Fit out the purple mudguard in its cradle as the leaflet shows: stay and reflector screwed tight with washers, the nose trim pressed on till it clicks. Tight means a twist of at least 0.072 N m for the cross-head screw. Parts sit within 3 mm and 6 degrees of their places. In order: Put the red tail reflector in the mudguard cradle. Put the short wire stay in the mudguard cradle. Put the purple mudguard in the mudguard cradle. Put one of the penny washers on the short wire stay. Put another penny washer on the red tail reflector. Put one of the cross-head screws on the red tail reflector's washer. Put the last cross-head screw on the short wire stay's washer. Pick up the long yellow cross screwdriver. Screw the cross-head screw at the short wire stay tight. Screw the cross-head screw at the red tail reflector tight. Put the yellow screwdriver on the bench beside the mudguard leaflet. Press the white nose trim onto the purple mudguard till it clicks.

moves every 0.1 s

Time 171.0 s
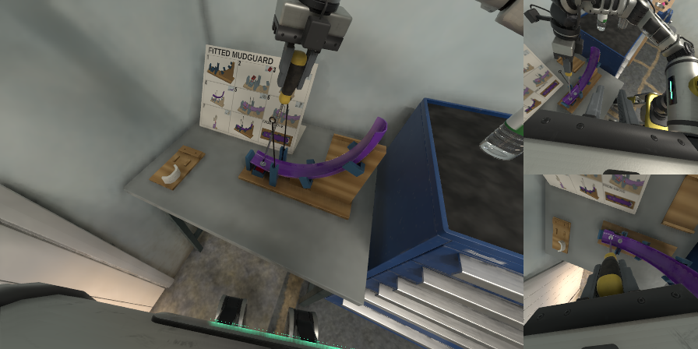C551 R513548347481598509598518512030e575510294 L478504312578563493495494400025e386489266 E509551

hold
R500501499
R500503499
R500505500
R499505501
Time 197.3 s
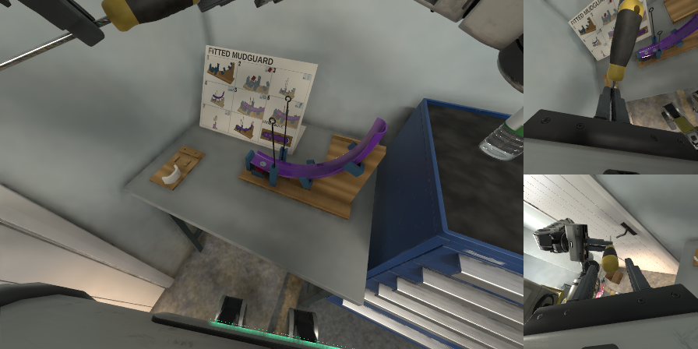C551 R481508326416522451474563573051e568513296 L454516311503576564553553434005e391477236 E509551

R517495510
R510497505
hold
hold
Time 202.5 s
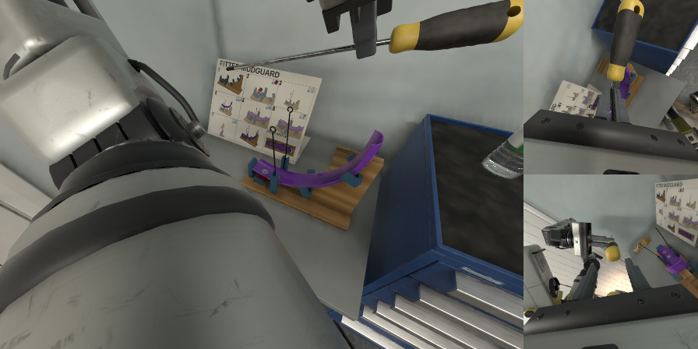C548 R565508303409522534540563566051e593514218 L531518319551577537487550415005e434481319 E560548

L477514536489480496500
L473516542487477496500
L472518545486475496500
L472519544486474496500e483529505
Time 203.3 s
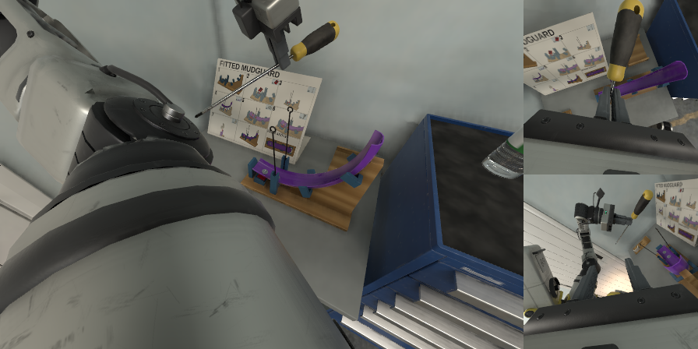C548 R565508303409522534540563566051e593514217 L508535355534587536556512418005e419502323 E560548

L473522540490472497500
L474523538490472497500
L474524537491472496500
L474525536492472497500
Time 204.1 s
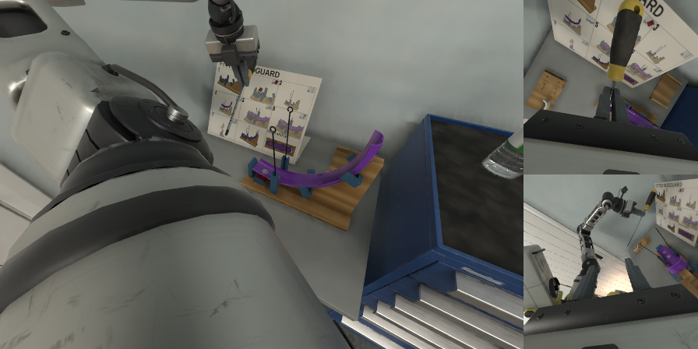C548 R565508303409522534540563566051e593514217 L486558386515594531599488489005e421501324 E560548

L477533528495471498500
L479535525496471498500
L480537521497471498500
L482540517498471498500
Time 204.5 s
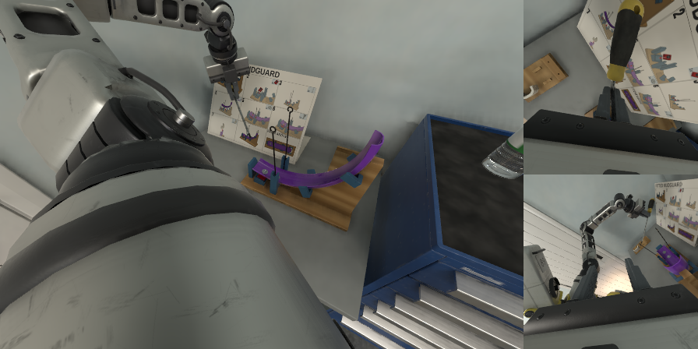C548 R565508303409522534540563566051e593514217 L476573397504596529593486533005e426504331 E560548

L484543514498471498500
L487546509498471499500
L490549504499472499500
L495552499500473499500
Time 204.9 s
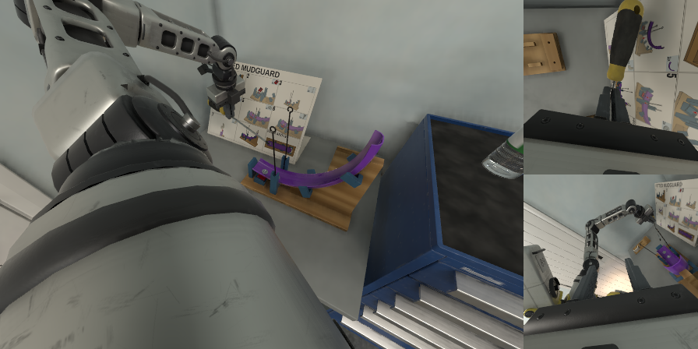C548 R565508303409522534540563566051e593514217 L470594401494597525570486570005e431511338 E560548

L498553495501475499500
L501548494500483500500
L503539496500491500500
L504528497
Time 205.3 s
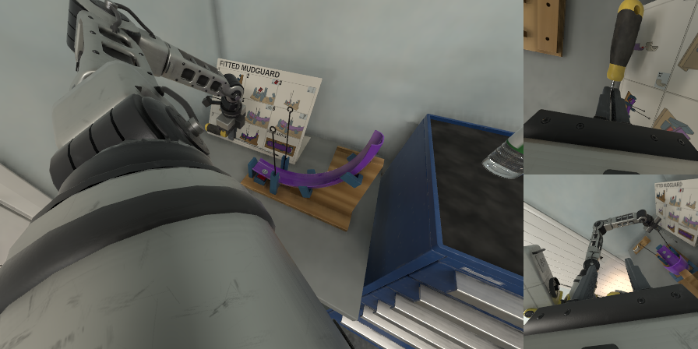C548 R565508303409522534540563566051e593514217 L470615400488597523548485586005e435522344 E560548

L503519498
L502509499
hold
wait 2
L500500500
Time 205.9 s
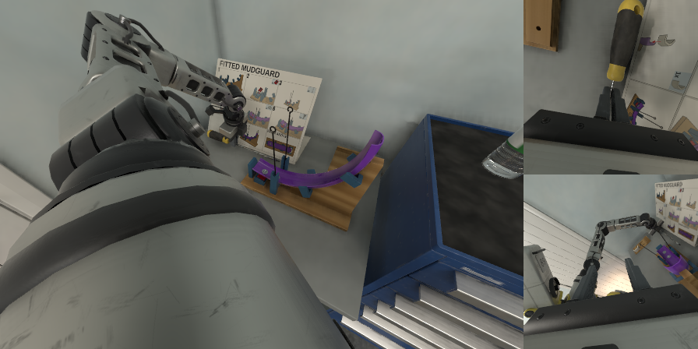C548 R565508303409522534540563566051e593514217 L471621399488597523548485587005e437525345 E560548

hold
hold
L500504500
L500508500
L500511500
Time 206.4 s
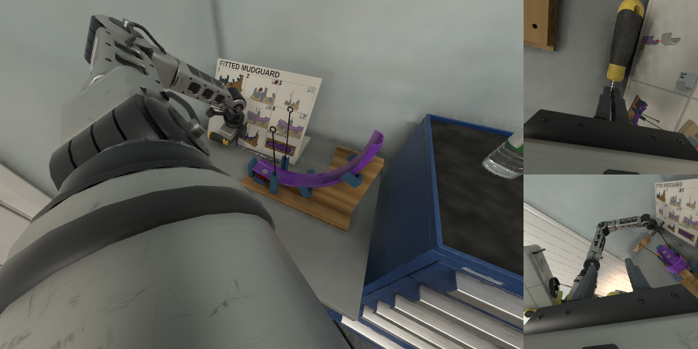C548 R565508303409522534540563566051e593514217 L471623399488597523548485587005e437526345 E560548

L500510500
L500508500
L500506500
hold
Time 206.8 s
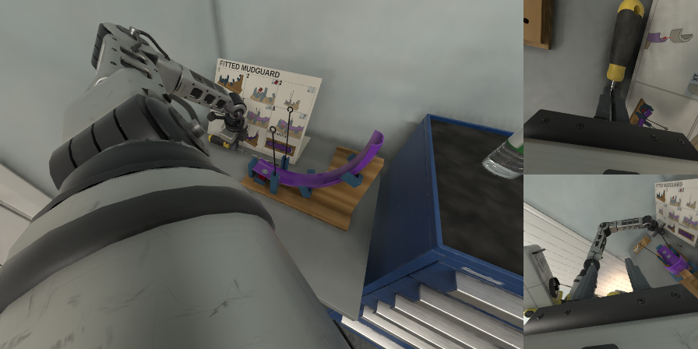C548 R565508303409522534540563566051e593514218 L471626399488597523548485587005e438529346 E560548

hold
hold
L500500500500500500511
hold
hold
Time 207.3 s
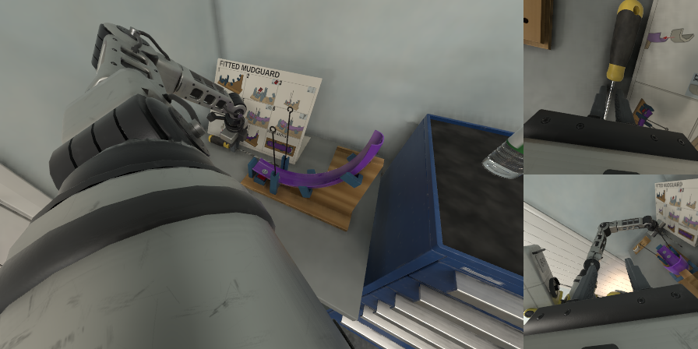C548 R565508303409522534540563566051e593514218 L471626399488597523548485587016e438529346 E560548

hold
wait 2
R500500499 L501493498
L501483496
R501500498 L501468495
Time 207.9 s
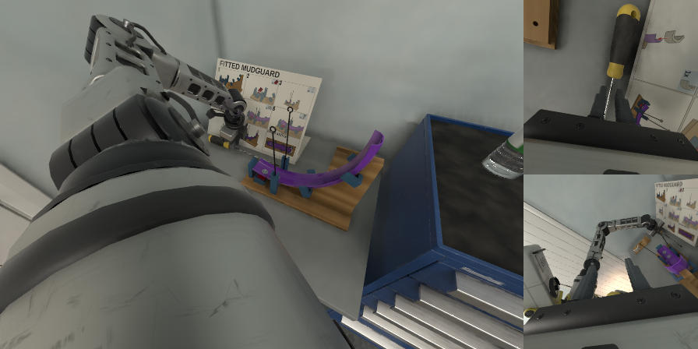C548 R565508302409522534540563566051e593514217 L471621398488597523548485587016e437526345 E560548

R501500498 L499458492500502500540e488473490
R500500497 L488457484498511502540e484463483
R500500497 L475463476496519503540
R500499497 L468472474494525504517
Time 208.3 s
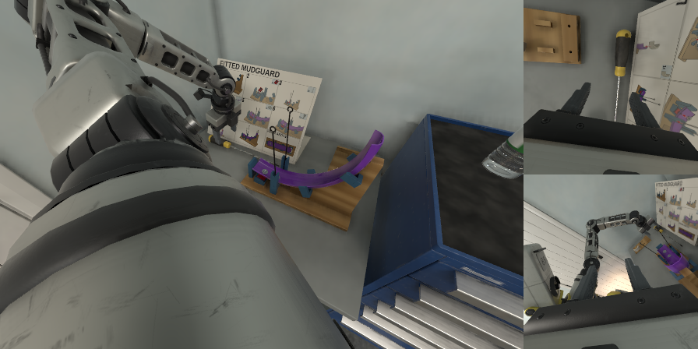C548 R566508301409522534540563566051e594514216 L464604390490597522565490576074e431510338 E560548

R501500496 L469479475494528504500
R501500496 L473485478494529503500
R501500495 L476488480494529503500
R501500494 L478491483495529503500
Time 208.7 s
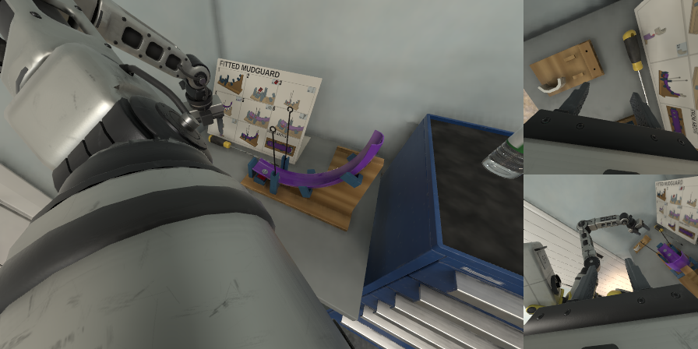C548 R566508299409522534540563566051e595514214 L453597381493598518591499541074e425498327 E560548

R501500493 L480493484495529503500
R502500492 L482495486496530503500e487498482
R502500492 L483496487496530503500e486501483
R502500491 L485497487496530502500
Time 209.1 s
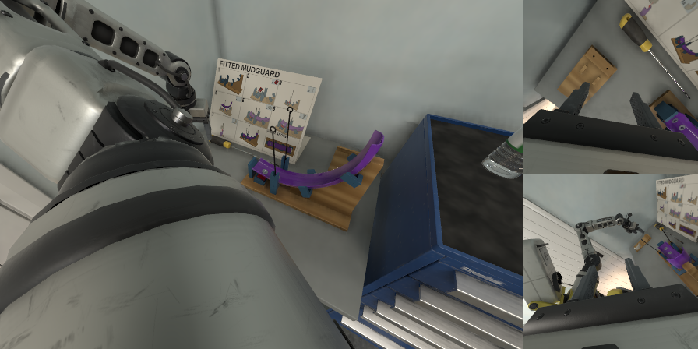C548 R567508296409522534540563566051e597514210 L445595375497599514600504497074e419496318 E560548

R502500491 L486497488496529502500
R502500490 L486498489497529502500
R502500490 L486500490497530501500
R502500489 L487500490497530501500
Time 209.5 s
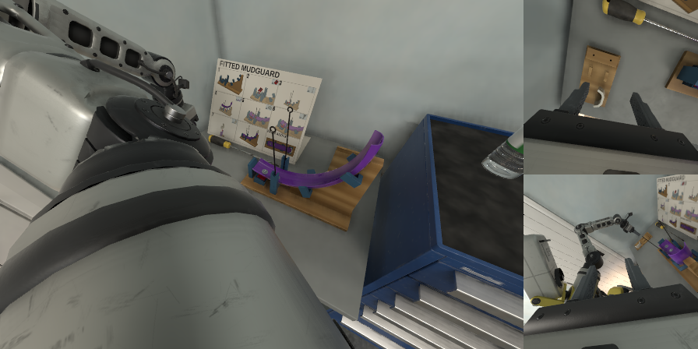C548 R568508291409522534540563566051e598515206 L439595370500600510588504454074e415497312 E560548

R502500489 L488500491497530501500
R503500490 L489501491498530500500e489510488
R503500491 L489502491498530500500e489511488
R501500491 L489502492498529500500
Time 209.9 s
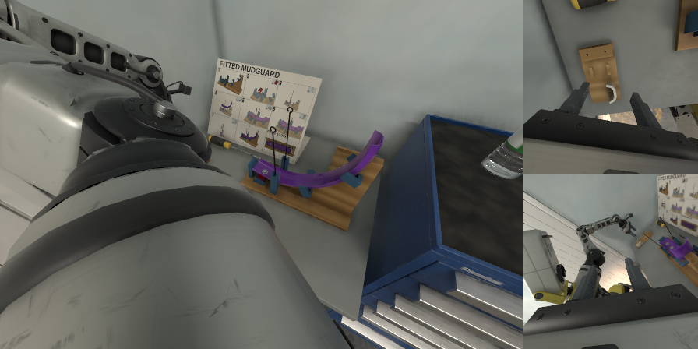C548 R569508287409522534540563566051e600515201 L434595366503600506559503419074e410500307 E560548

R502500492 L490502492498529499500
R502500493 L490503492499530499500
R501500493 L490503493499530499500
R501500493 L491503493499530499500
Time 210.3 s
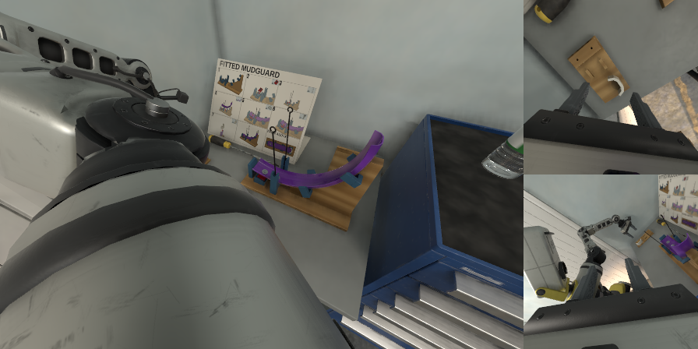C548 R569508284409522534540563566051e601515198 L430596362507600502518500402074e407504303 E560548

R501500494 L491504493499530498500e492513490
R501500495 L491504493500529497500
R501499496 L491505493500529498500
R501499497 L492509493499529498500
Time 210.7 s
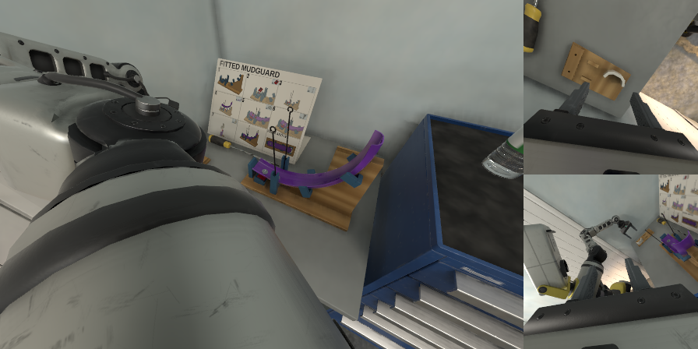C548 R570508281409522534540563566051e601516196 L426598359510599497473500404074e404509299 E560548

R501500497 L493516494499527498500
L496526496500518499500
R500500498 L500532497500508500500
L501528499
